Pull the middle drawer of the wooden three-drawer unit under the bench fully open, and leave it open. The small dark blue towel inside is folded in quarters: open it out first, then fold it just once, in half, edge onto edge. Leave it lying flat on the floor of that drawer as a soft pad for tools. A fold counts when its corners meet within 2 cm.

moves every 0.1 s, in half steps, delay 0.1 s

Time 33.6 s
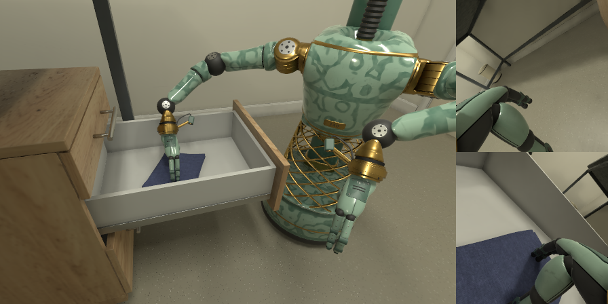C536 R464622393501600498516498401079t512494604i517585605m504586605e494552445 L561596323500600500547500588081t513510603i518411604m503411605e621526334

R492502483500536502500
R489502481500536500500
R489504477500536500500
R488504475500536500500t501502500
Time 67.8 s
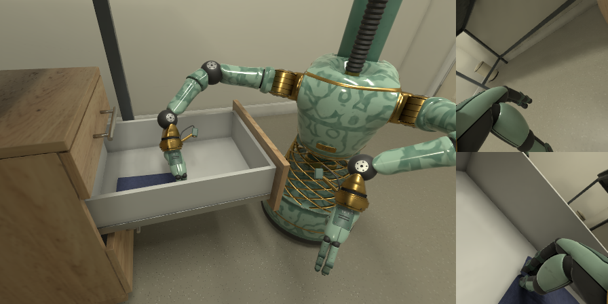C536 R473621372500600498530498405003t512528605i518544606m503543606e491556435 L561617323500600500547500588081t513510603i518411604m503411605e621546335

Rt501507499i499497499m500498499
Rt501512497i499495498m500497498
Rt502517495i499492497m501495497
Ri499491496m501494497
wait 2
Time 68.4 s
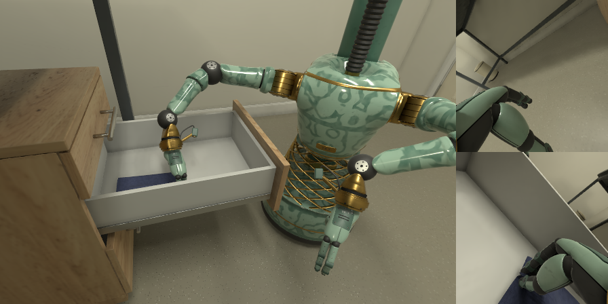C536 R472621372500600498530498405001t512528605i518542605m504542606e491556435 L561617323500600500547500588081t513510603i518411604m503411605e621546335

hold
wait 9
R502492502
R502476502
R502462500t502516495
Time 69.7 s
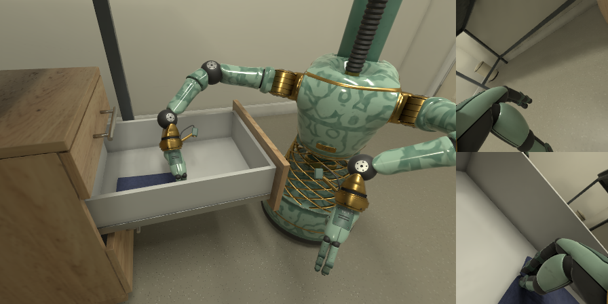C536 R472621372500600498530498405001t512529605i518542605m504542606e491556435 L561617323500600500547500588081t513510603i518411604m503411605e621546335

R502454500
R502460502
R502480502
R502494502
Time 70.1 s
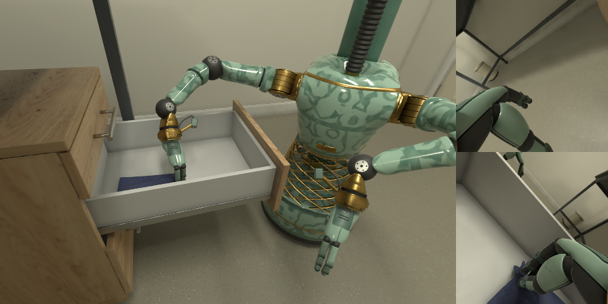C536 R472612372500600498530498405001t512529605i518542605m504542606e492552437 L561617323500600500547500588081t513510603i518411604m503411605e621546335

hold
hold
hold
R499488510500508500500
R495476523502514502500
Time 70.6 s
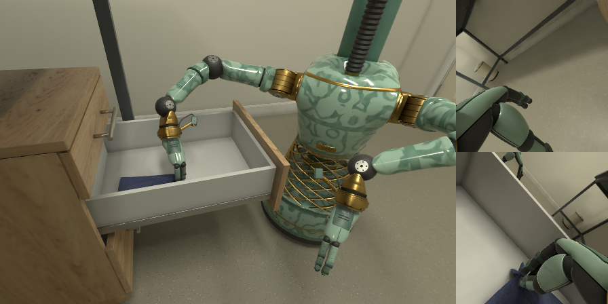C536 R472612373501600498529498404001t512529605i518543605m504542606e492552437 L561617323500600500547500588081t513510603i518411604m503411605e621546335

R494470529502516502500
R494470529502518500500
R495474525502516500500
R497480519502512500500
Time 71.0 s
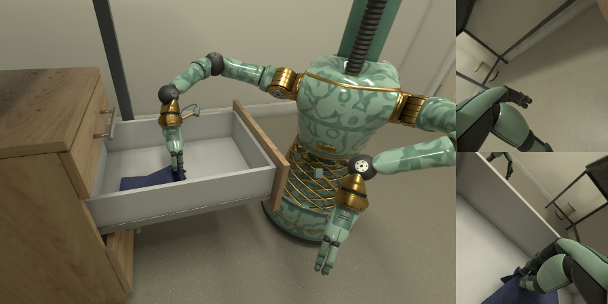C536 R470605379500600499516499401001t512529605i518542605m504543606e493552445 L561617323500600500547500588081t513510603i518411604m503411605e621546335

R497490510
R501496504
hold
hold
R504516501500500502500
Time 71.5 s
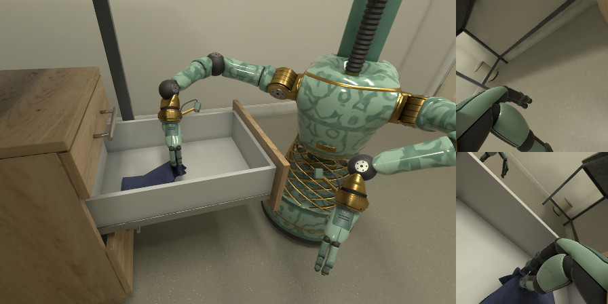C536 R470603380500600500512500401001t512529605i518542605m504543606e494553448 L561617323500600500547500588081t513510603i518411604m503411605e621546335

R506532499
R507536493
R508532487
R512528482
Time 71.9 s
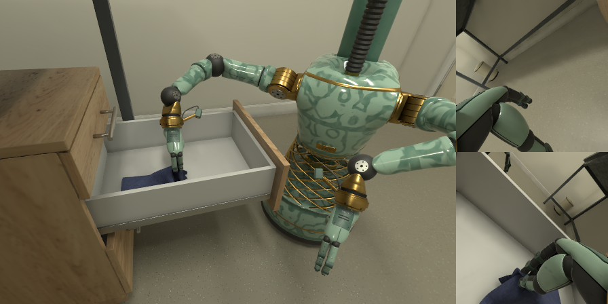C536 R470609379500600500512500401001t512529605i518542605m504543606e493553447 L561617323500600500547500588081t513510603i518411604m503411605e621546335

R513526478
R513520478
R511512480
R507506489
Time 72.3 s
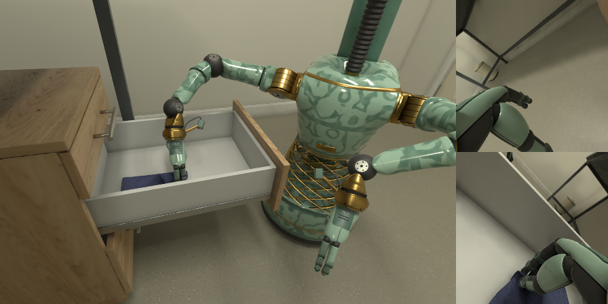C536 R472615375500600501512501401001t512529605i518542605m504543606e492552441 L561617323500600500547500588081t513510603i518411604m503411605e621546335

hold
hold
hold
hold
L487474508495508505500
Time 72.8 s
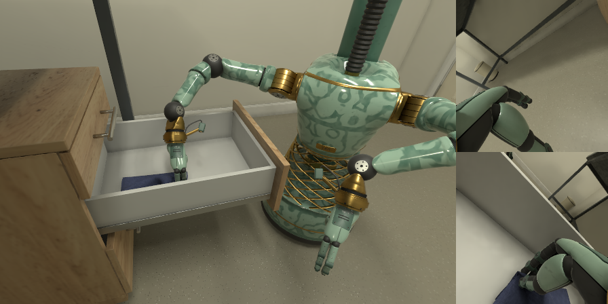C536 R473616373500600500512500401001t512529605i518542605m504543606e492552440 L561617323500600500547500588081t513510603i518411604m503411605e621546335

L470446516489518508500
L461430524487524510500
L457422524486528512500e500470512
L455420525484528512500e500472512
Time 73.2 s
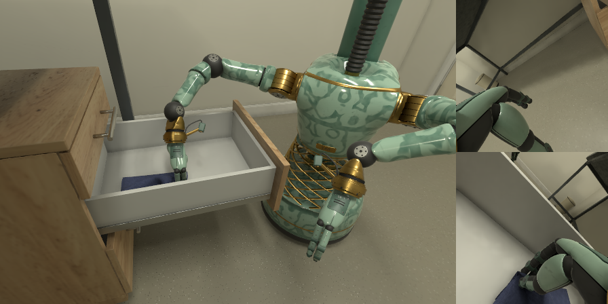C536 R473616373500600500512500401001t512529605i518542605m504543606e492552440 L555607326495600494556508582081t513510603i518411604m503411605e620540337

L453424527486528514500
L452438529488530514500
L454454529490530512500
L454470531493532511500
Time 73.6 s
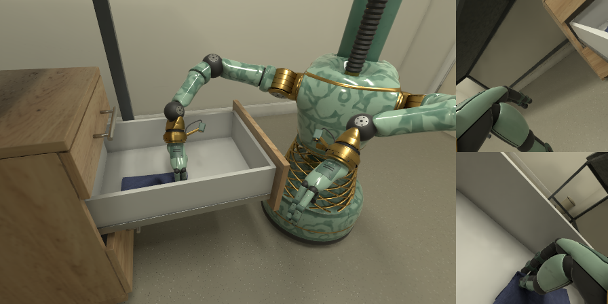C536 R473616373500600500512500401001t512529605i518542605m504543606e492552440 L544590331483597485572523566081t513510603i518411604m503411605e620534340

L452484533495532511500
L450492533496532513500
L450494535498534512500
L452492535497532510500e475520497
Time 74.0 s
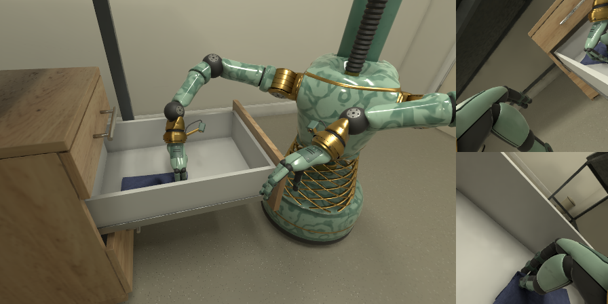C536 R473616373500600500512500401001t512529605i518542605m504543606e492552440 L532586339472595486583532546081t513510603i518411604m503411605e616535340

L452492533495532511500
L452492533495532511500
L456492531497530510500
L462494528497526508500
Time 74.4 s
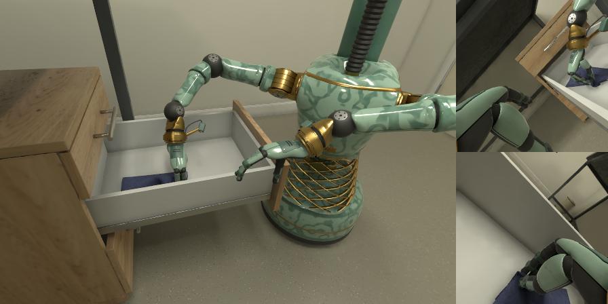C536 R473616373500600500512500401001t512529605i518542605m504543606e492552440 L521584346462592492589539523081t513510603i518411604m503411605e610538341

L467494525497524508500
L473496520499520508500
L478496515499514506500
L489498508498508502500
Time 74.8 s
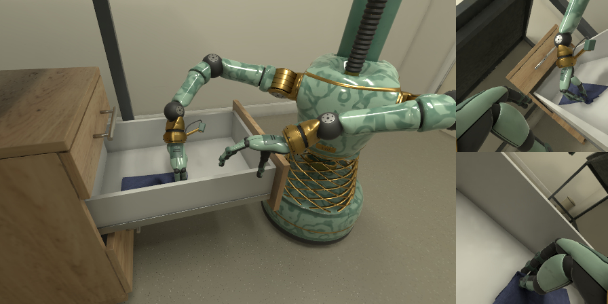C536 R473616373500600500512500401001t512529605i518542605m504543606e492552440 L512583352456590498589544505081t513510603i518411604m503411605e605539343

L498500502
hold
hold
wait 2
L504500501
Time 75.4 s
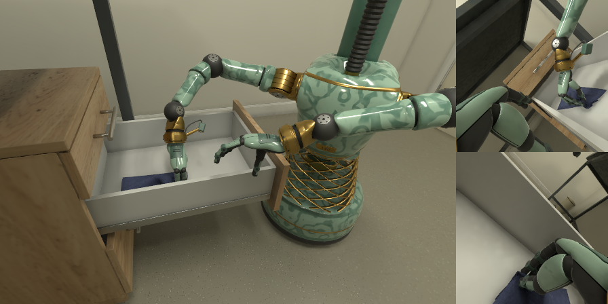C536 R473616373500600500512500401001t512529605i518542605m504543606e492552440 L511582353455589499589545502081t513510603i518411604m503411605e603538344

hold
hold
hold
R504492501490500499500
R504486501480500499500
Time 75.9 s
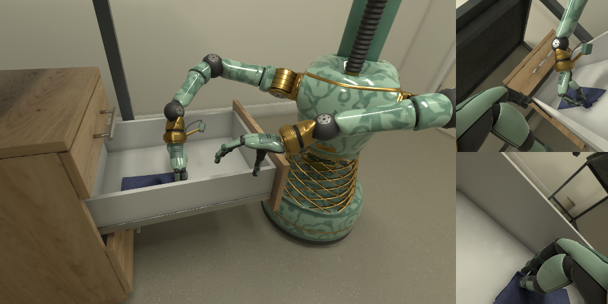C536 R473616373500600500512500401001t512529605i518542605m504543606e492552440 L511582353455589499589545502081t513510603i518411604m503411605e603538344

R502484502477500497500
R503484504477500495500
R503486504479500497500 L502500502
R502490502484500498500
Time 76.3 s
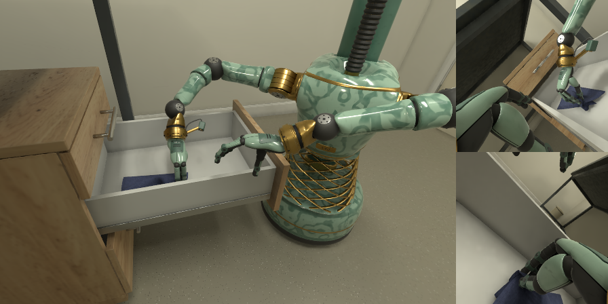C536 R473613373502599484512484402001t512529605i518542605m504543606e493557447 L511582353455589499589545502081t513510603i518411604m503411605e603538344

R504494501
hold
R502496502498500500500
hold
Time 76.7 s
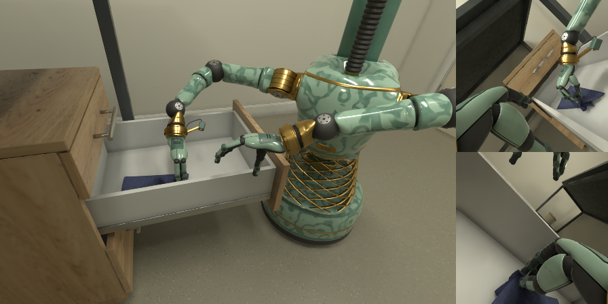C536 R473612373503597477512476404001t512529605i518542605m504543606e494559449 L511582353455589499589545502081t513510603i518411604m503411605e603538344

hold
hold
R504498501
R503504504
R499512510
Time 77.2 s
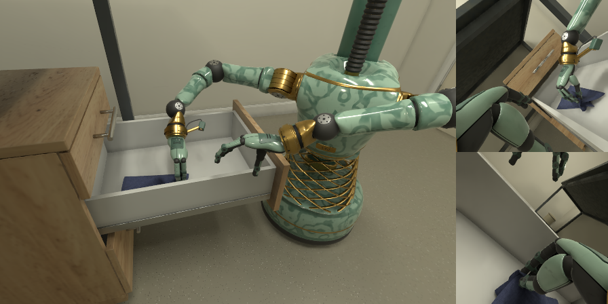C536 R473612373503597476512476404001t512529605i518542605m504543606e494559449 L511582353455589499589545502081t513510603i518411604m503411605e603538344

R500518512504500501500
R500520512508500501500
R499520508512500502500
R501520506514500502500
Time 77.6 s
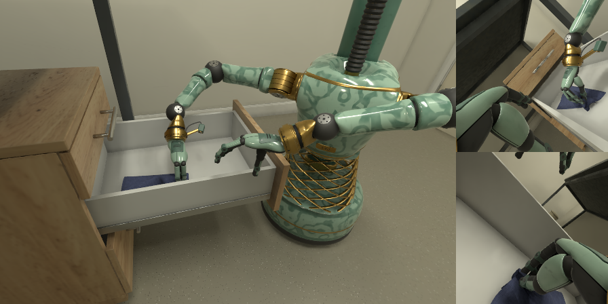C536 R473616375503598480512480403001t512529605i518542605m504543606e493559449 L511582353455589499589545502081t513510603i518411604m503411605e603538344

R503516506510500503500
R503506504504500501500
R502500502
hold
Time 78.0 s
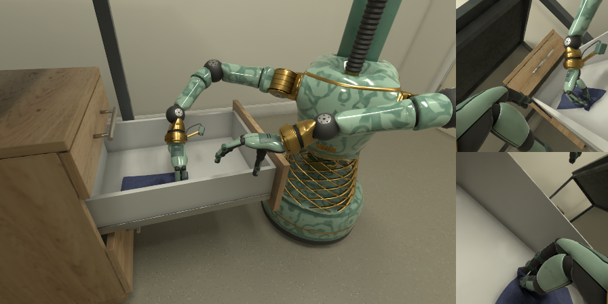C536 R473619376501599486512486402001t512529605i518542605m504542606e493558447 L511582353455589499589545502081t513510603i518411604m503411605e603538344

hold
R501498506504500501500
R498498512508500501500
R498498512510500501500
R498498512508502501500
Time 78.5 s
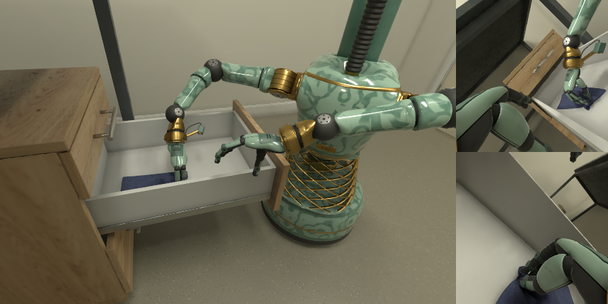C536 R472619377501599489512489401001t512529605i518542605m504542606e493557446 L511582353455589499589545502081t513510603i518411604m503411605e603538344

hold
R503498504502500500500
R502498502
hold
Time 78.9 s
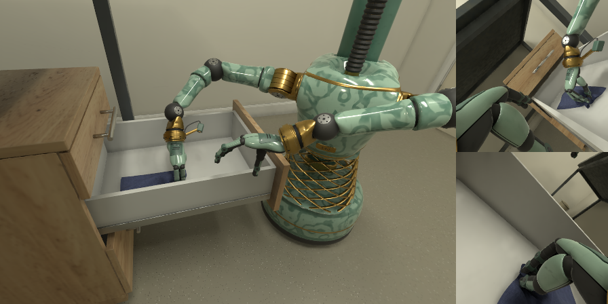C536 R471619378501600493512493401001t512529605i518542605m504542606e493557446 L511582353455589499589545502081t513510603i518411604m503411605e603538344

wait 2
Rt502510497i499497499m500499498
Rt501499498i500509500m500509499
Rt501491499i500518501m500516499
Rt501488500i500517500m500516500
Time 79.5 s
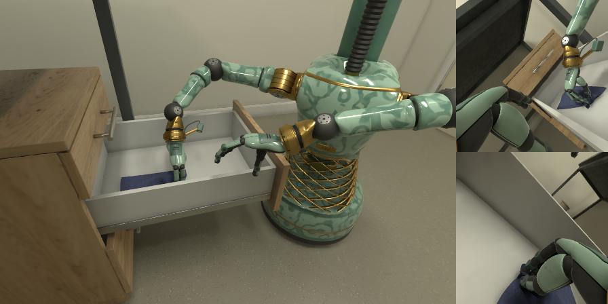C536 R471619378501600494512493401005t512530604i518547606m504547605e493557446 L511582353455589499589545502081t513510603i518411604m503411605e603538344

Ri500510499m500510500
Rt500496500
hold
hold
hold
